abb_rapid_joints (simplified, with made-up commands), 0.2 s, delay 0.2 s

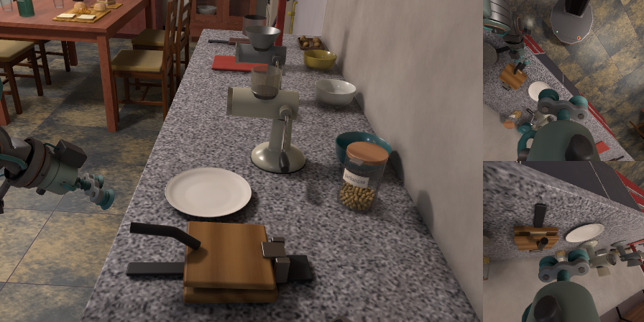R joints 146 7 18 143 25 43 12, 492 -210 156, 76 1 -65, -2 100 -1, 40. L joints 155 -5 29 63 -72 -98 100, 459 10 491, 0 0 -100, 0 100 0, 40. Torso joints 718. Camera 363 -770 544, 49 71 -51, 84 -54 6
T_ROB_R: MoveAbsJ [146.2,7.1,18.5,142.6,25.5,42.8,11.8], v10, fine, tool0;
T_ROB_R: g_MoveTo 40.0;
T_ROB_L: MoveAbsJ [154.9,-4.9,29.0,63.0,-71.6,-98.4,99.7], v10, fine, tool0;
T_ROB_L: g_MoveTo 40.0;
Set_torso [718.1];

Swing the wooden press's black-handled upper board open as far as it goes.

T_ROB_R: MoveAbsJ [143.9,6.7,18.1,142.0,25.4,44.6,12.0], v50, fine, tool0;
T_ROB_L: MoveAbsJ [154.8,-4.9,29.1,62.8,-71.4,-98.5,99.6], v10, fine, tool0;
